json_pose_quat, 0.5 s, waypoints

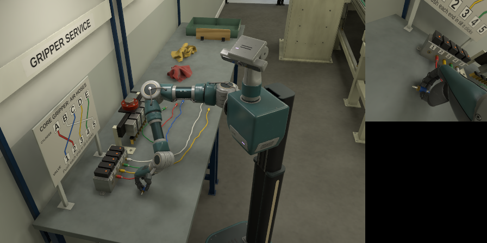R 499 -162 28, 7 4 -100, 66 -76 2, 8, tips 14 33 124, 24 55 125, 6 56 125, -10 43 56, -22 42 51. Base. Camera 722 897 1164, -31 -75 -58, -91 41 -4
{"arm": {"position": [0.499, -0.162, 0.028], "rotation": [0.007, -0.936, -0.350, -0.042], "gripper": 0.008, "thumb": [0.014, 0.033, 0.124], "index": [0.024, 0.055, 0.125], "middle": [0.006, 0.056, 0.125], "ring": [-0.010, 0.043, 0.056], "little": [-0.022, 0.042, 0.051]}, "base": [0.000, 0.000, 0.000]}

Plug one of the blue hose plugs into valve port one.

{"arm": {"position": [0.499, -0.162, 0.058], "rotation": [-0.003, -0.992, -0.117, -0.040], "gripper": 0.000, "thumb": [0.017, 0.052, 0.118], "index": [0.022, 0.046, 0.122], "middle": [0.005, 0.050, 0.121], "ring": [-0.011, 0.044, 0.055]}}
